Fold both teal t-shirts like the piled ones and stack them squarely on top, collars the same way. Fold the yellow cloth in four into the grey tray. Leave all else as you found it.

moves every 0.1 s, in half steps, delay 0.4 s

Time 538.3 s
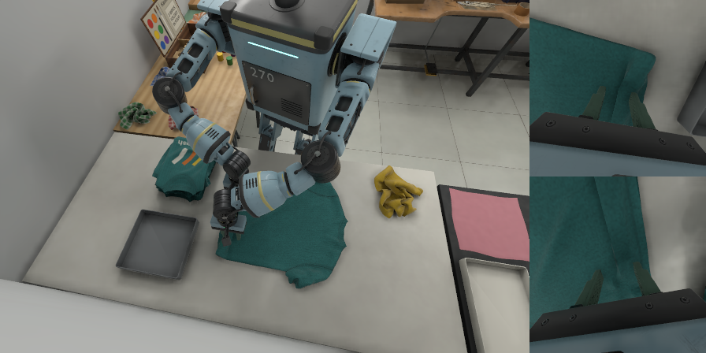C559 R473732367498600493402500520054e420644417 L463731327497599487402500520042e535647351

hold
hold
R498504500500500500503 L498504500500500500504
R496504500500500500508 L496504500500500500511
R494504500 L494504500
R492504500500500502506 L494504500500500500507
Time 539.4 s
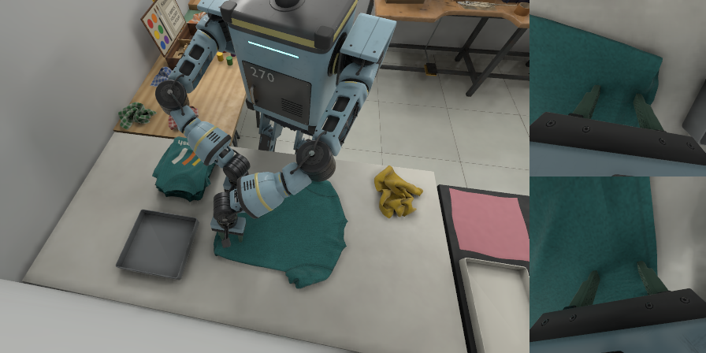C559 R472735367499600493402501520067e421647417 L462735327498599487402500520060e532650353

R494504502 L494504500
R494504502 L494504500
R494504500
R494504500500500502500
R496504500500500502503 L498504500500500502503
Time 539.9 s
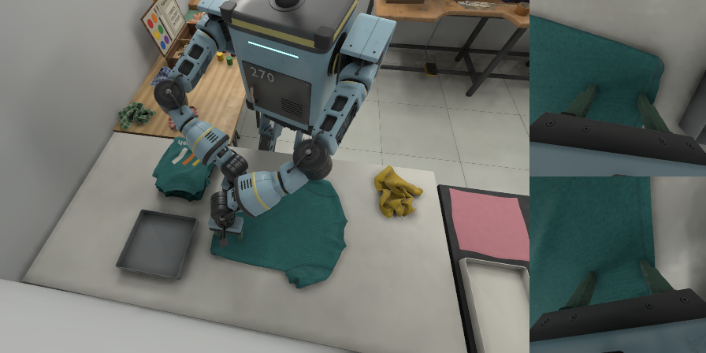C559 R471735367500600493402501520076e419647418 L460735328498599487402501520072e530650355

R496504500500500502503
hold
R498504500500500502497 L500504500500500500497
hold
hold
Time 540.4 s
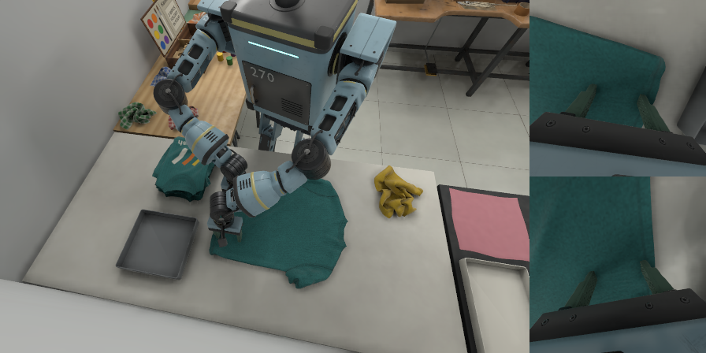C559 R470735367499600493402500520079e419646418 L459735328497599487402500520075e529650355

R498502500 L498502500
R498490502 L498490500
R498474502500502500500e492478496 L498474500
R498454500500502500503e488464497 L500454500500500502503
R500440502 L502442502500500500500
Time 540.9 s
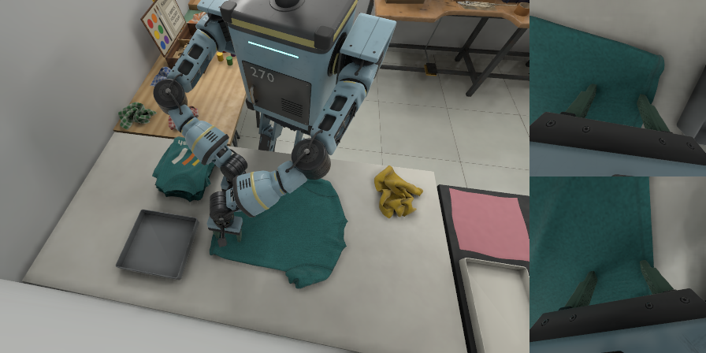C559 R470735367499600493402500519076e419646418 L459735328498599487402500520072e529650355

R506436508502500500500 L506438502498500500497
R511440513504500500490 L512440501498500500492
R515442521504500500500 L520442503498500500500
R520444529506500498485 L526444503496500500496e535458476
R522450533508500498500 L528452504494500500500
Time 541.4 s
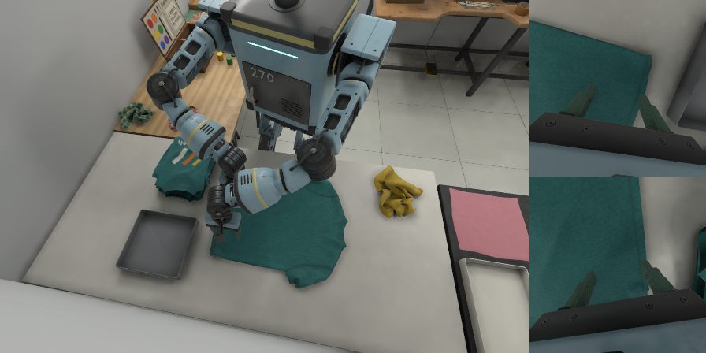C559 R470725368499600493402500520079e416640418 L459724328497599486402500520075e532645352

R522458531506500500497 L528460504496500500497
R517470525506500500500 L524474503498500500500
R513480519 L516482501498500500500
R507492510 L508490502
R502498504
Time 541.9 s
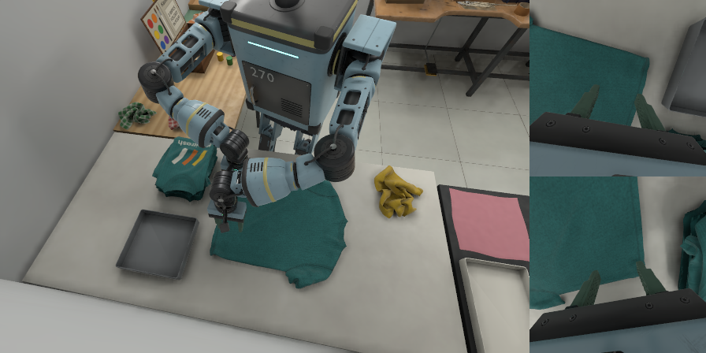C559 R474710375499600498402500520060e414631418 L465709329496598481402500520060e541635345

L500502500500500500500
R500500500 L500502500
hold
hold
hold
R498500498
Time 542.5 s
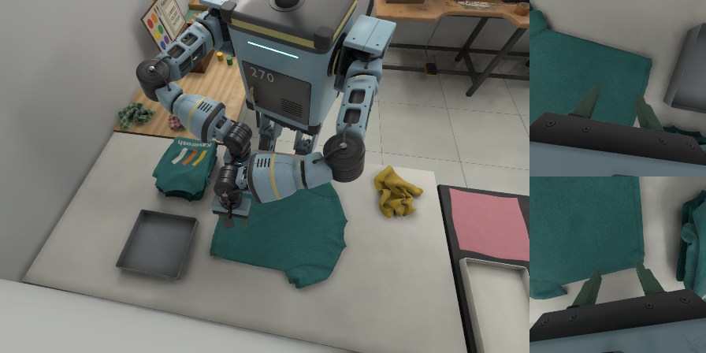C559 R477706378500600500402500520060e414629418 L468706329496598480402500520060e545632343

hold
R500500500
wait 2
B500501504
B501502517
B502504534
B503505549
B504507559
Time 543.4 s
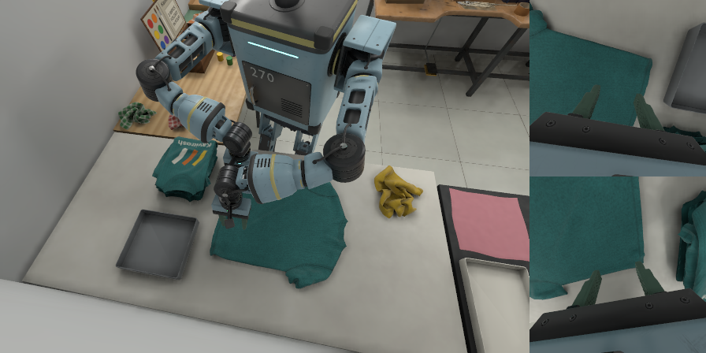C559 R477706378500600500402500520060e414629418 L468706329496598480402500520060e545632343

B504507564
B504507564
B503506557
B502505546
B502503530
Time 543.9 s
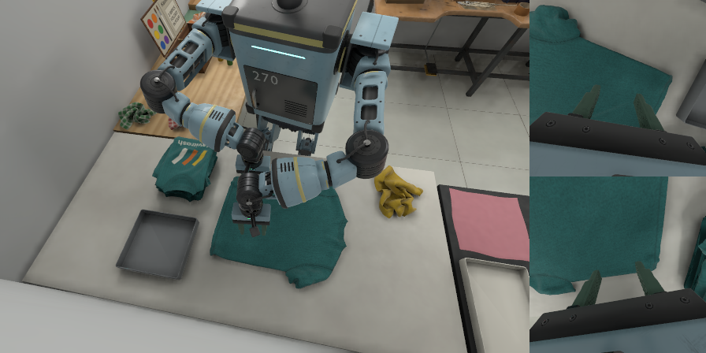C559 R489706371500600500400500506060e421629402 L487706321499598479400500506060e562632346

B501501512
hold
R498500500
hold
hold
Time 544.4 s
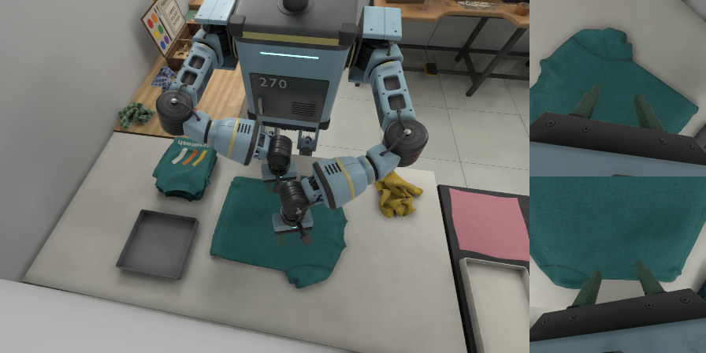C559 R508706364500600500401499487060e435629382 L516706315502598480401500487060e584632354

hold
hold
hold
R490500507500494500500 L509500514500494502500
R479500515500486500497 L518500531502486504500
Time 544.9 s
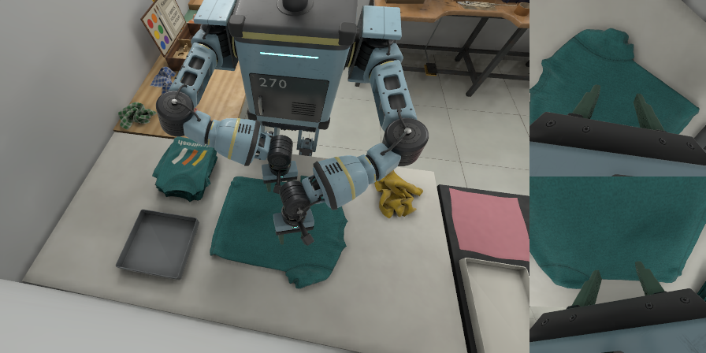C559 R508706364500600500401500487060e435629382 L516706315503598480401500487060e584632354

R467500522500478500500 L527500547504478508500
R459502526500472500500 L533502560505474510500
R456502529502470500500 L538502564506470508500
R458502528502470500497 L536502564506470508500
R458502528500470500500 L534502564506470508500
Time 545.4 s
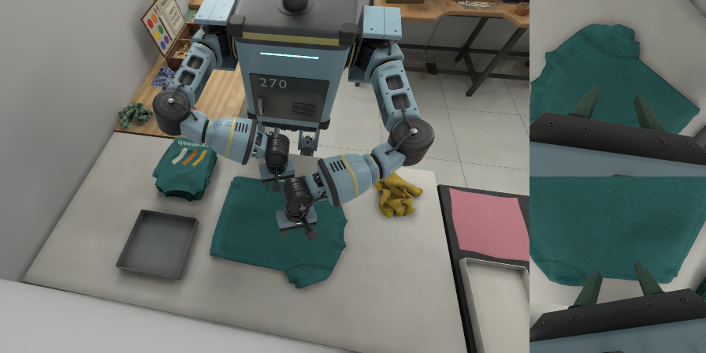C559 R505706366500600499402500480057e433628382 L518706319502598480402498480060e588632354

R458504528500468502500 L534504564506470508500e545502511
R457502526500468502500 L534504564508470506500
R459502526502470500496 L532504564508470504500
R461504524502470500500 L530504562506470504500
R461506524500470500500e469488520 L530504562506468504500
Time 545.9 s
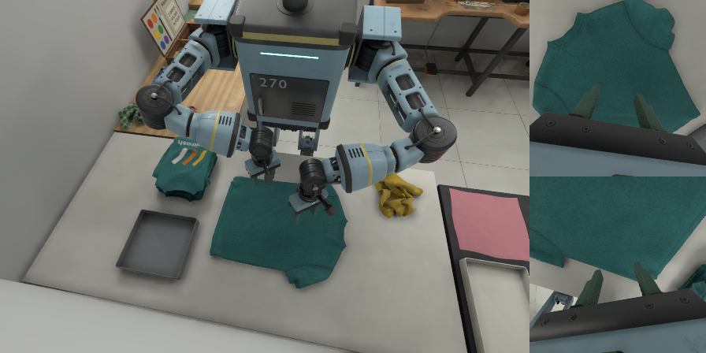C559 R493706374500600500412500453054e421627387 L528706336498599485412492454060e602634356

R463506524500470502500e471488520 L530504562508468502500
R465508524500468502495 L528506563508470502500
R465514522502468504500 L528510563506470502500
R465518522502470504500 L528514563506470500500
R465520522502470504500 L525514561506470500500
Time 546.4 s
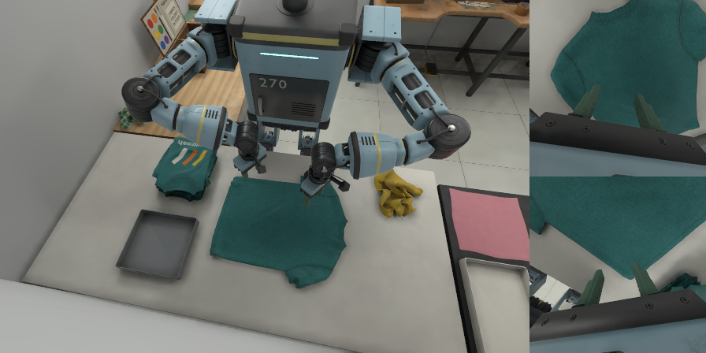C559 R483707381500600500429500430050e411625393 L537707353498599490429491430060e613636360

R465522522502470504496 L525516561508470500500
R467526520502470506500 L525518561508468500500
R469528520502470506500 L523518559506468500500
R473526516502472506500e496502504 L519518553504472500500e513516513
R477524513502476506497e498500500 L517516545504478500500
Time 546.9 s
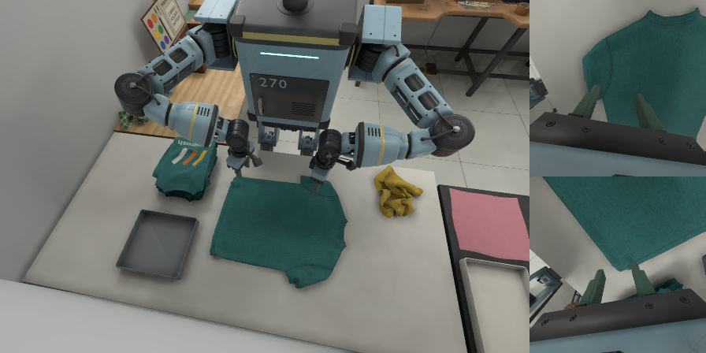C559 R473711387498600501452499412041e405625398 L544710370499600494452495412060e620640364

R482518509502482504500 L514512533504482500500
R488514509502488504500 L509510524504488500500
L503504512502494500500
R498502502
R498500500500500500500
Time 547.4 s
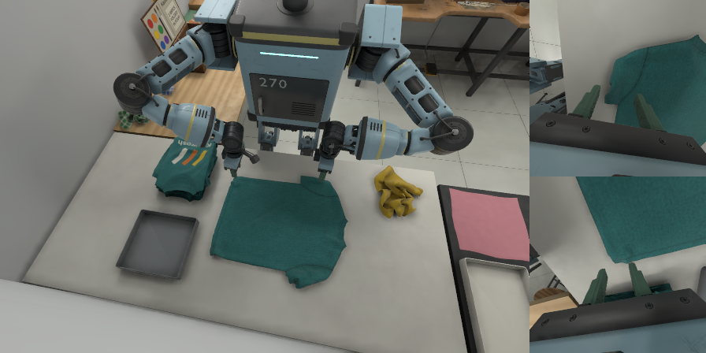C559 R466718392493600501476500403038e402626400 L550715384500600499476499403060e625645368

L500500500
hold
L502508500
L502520498500500500495
L502532496
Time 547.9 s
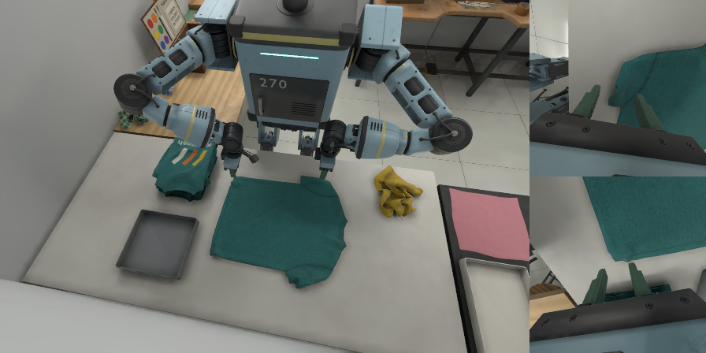C559 R465719393491600502480500402038e402626400 L551716386500600500480500402060e626647369

L502540496500500500492
L502544496
L502544494
L502538494
L502532496500500500496
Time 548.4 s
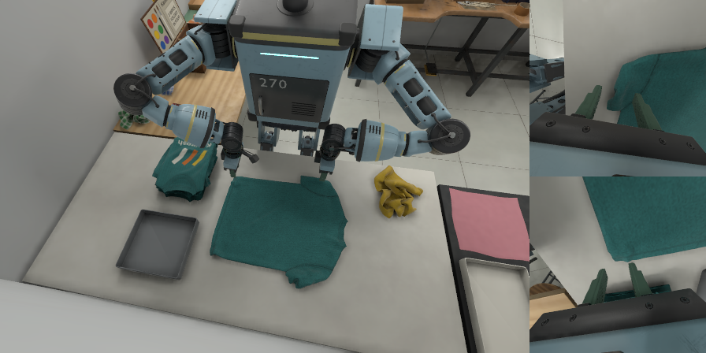C559 R465719393491600502480500402038e402626400 L551721385500600500480500402052e626649370

L502526498
L502518498
L500508498
L500502500
hold
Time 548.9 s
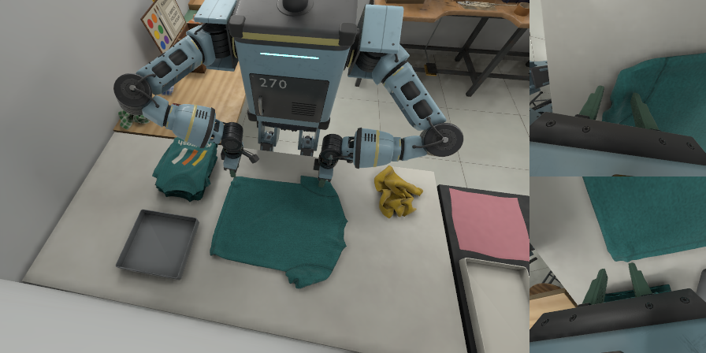C559 R465719392491600502480500402038e402626400 L551731384500600500480500402048e625654372

hold
L500500500500500500494
hold
hold
hold
L500500500500500500486
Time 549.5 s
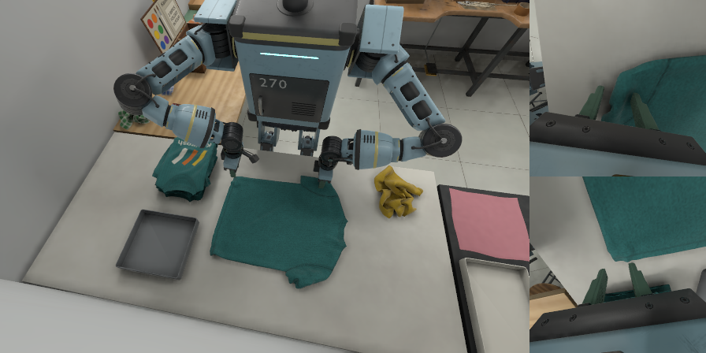C559 R465719392491600502480500402038e402626400 L552733384500600500480500402048e625655372

hold
L500500502
hold
hold
L500500500500500500490
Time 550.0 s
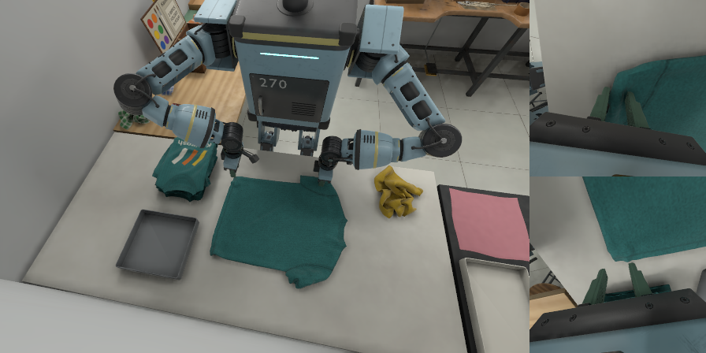C559 R465719392491600502480500402038e402626400 L552733384500600500480500402028e625655372

L500500500500500500490
L500500500500500500497
hold
hold
hold
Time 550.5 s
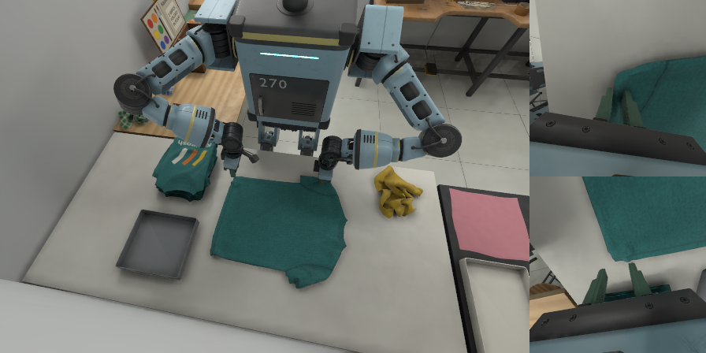C559 R465719392491600502480500402038e402626400 L552733384500600500480500402018e625655372

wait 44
L500500500500500500493
L500500502
hold
L500500502500500500497
L500500500
L500500500500500500504
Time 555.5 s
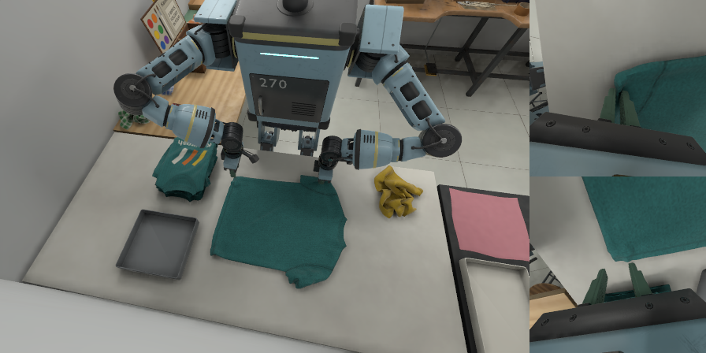C559 R465719392491600502480500402038e402626400 L552733384500600500480500402006e625655372

L500500500500500500495
hold
hold
hold
hold
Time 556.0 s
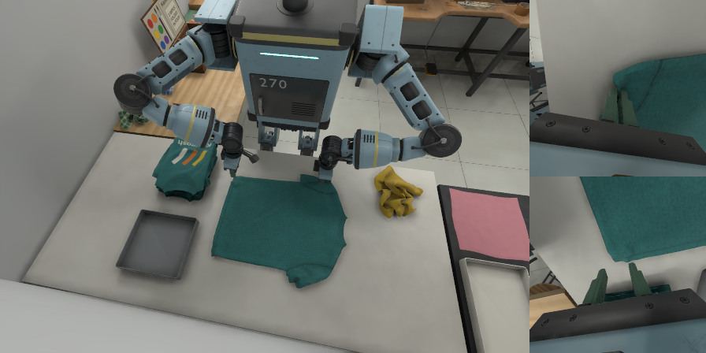C559 R465719392491600502480500402038e402626400 L552733385500600500480500402005e625655372

L500492498504500500500
L500482498510500497500
L500474494518500495500
L498468492524500495500e493470482
L497464488526500495500
L497464488528500494500
L497468486530500494500
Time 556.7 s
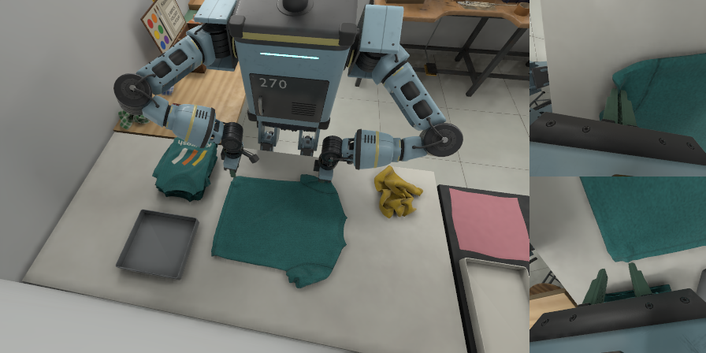C559 R465719393491600502480500402038e402626400 L552731384501600504480504402003e625654372

L497468484528500496500
L497470484526500497500
L497474484522500495500
L497482486518500495500
L497488490514500497500
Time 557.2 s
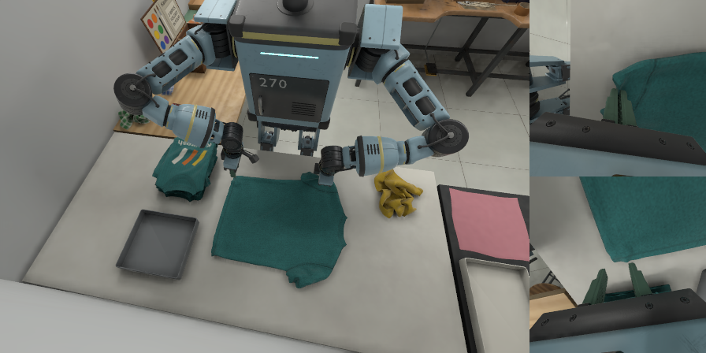C559 R465719393491600502480500402038e402626400 L551722381506596528481528406003e622647368

hold
L500498498
hold
hold
hold
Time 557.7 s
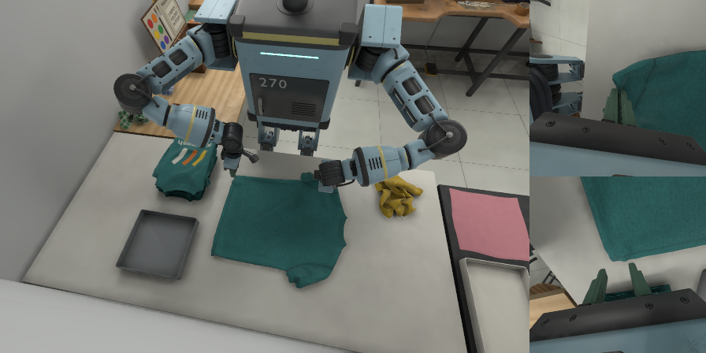C559 R465719392491600502480500402038e402626400 L550716378509589546482546413003e619646365

hold
L500508500502500500500
L500516498504500500500
L500524494504500500500
L499526488504500500500
L497524484
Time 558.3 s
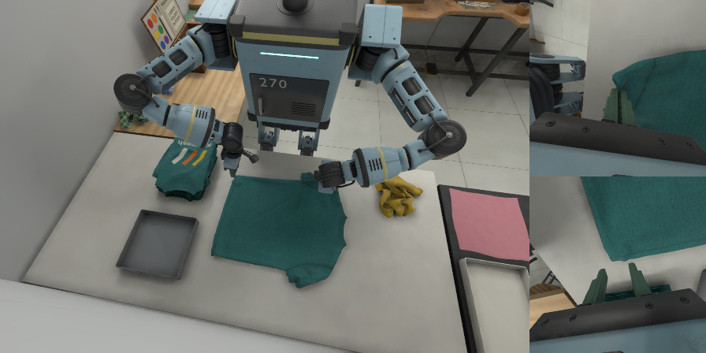C559 R465719392491600502480500402038e402626400 L550716378509588546482547413003e619646365

L497520480
L497518474
L494514468
L494514468
L494514470
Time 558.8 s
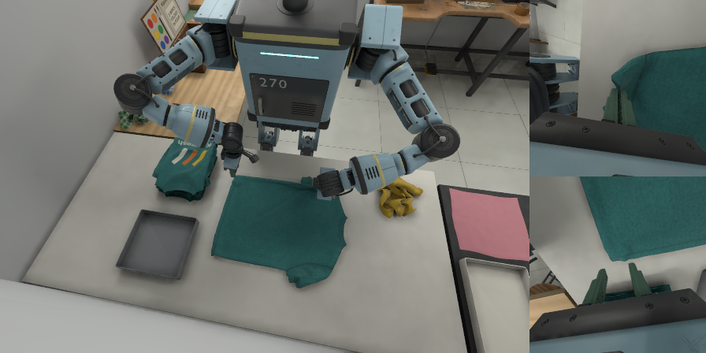C559 R465719392491600502480500402038e402626400 L550722375510587549483550415003e616649365

L495514474e481500491
L497512478
L497510482
L497506488
hold
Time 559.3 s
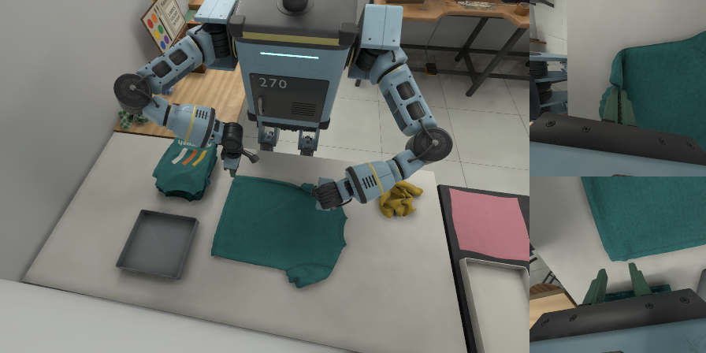C559 R465719392491600502480500402038e402626400 L548726367510587549483550415003e612651364

hold
L500500500
hold
hold
hold
hold
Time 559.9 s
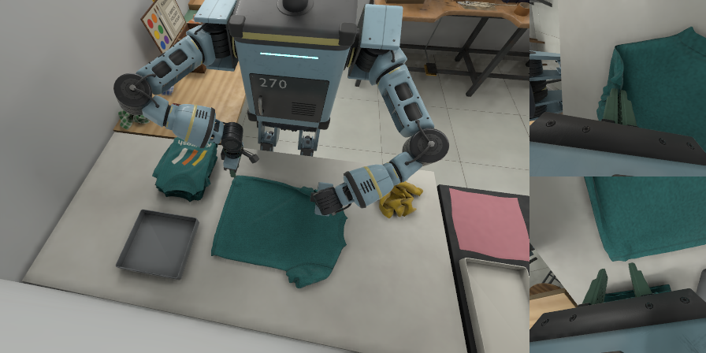C559 R465719392491600502480500402038e402626400 L547728364509587549483550415003e610651363

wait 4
L502500506502500498500
L503500514
L503500524504500500500
L506500530504500500500
L508500534504500500500
L506500534
L506500534502500500500
L506500534
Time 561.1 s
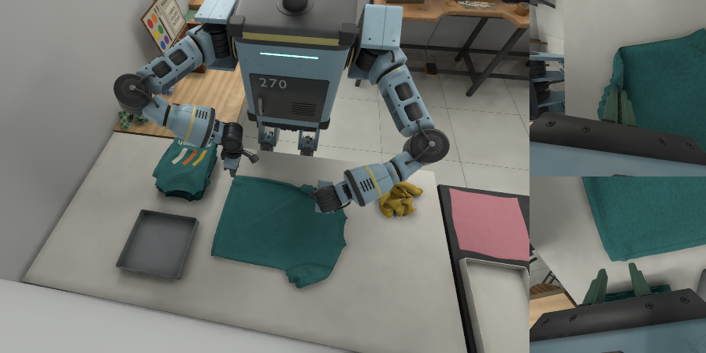C559 R465719392491600502480500402038e402626400 L548728367510586551483552416003e610651363

L506502536
L506504538
L508508538
L508510532
L503516522496500500500e504500504
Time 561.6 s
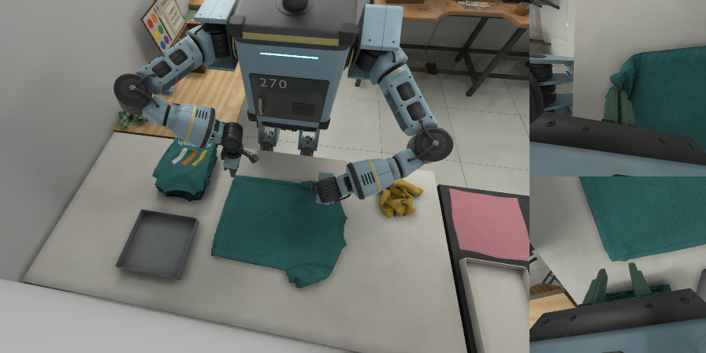C559 R465719392491600502480500402038e402626400 L550728377510585552483553417003e614652365

L501520510490500503500
L500520504480500503500
L502520504472500506500
L500516500466500506500
L500512500466500506500
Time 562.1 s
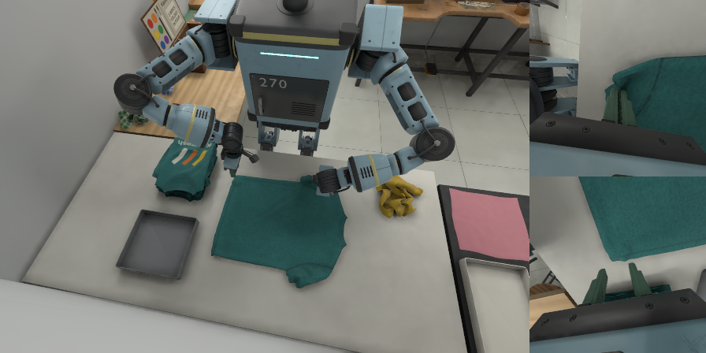C559 R465719392491600502480500402038e402626400 L552731384510586549483550415003e617653367

L502510500468500506500
L502510500468500506500
L502508500470500506500
L500508500474500505500
L500508500482500503500
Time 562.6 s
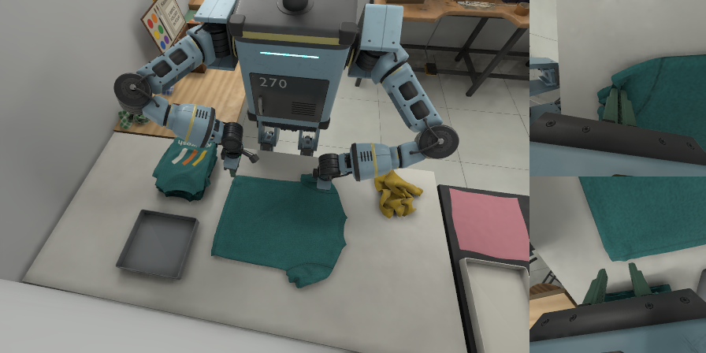C559 R465719393491600502480500402038e402626400 L552735385505597524481525405003e621653369

L502506500486500501510
L502508500492500500504
L500506502
L502504506
L502504508500500500515
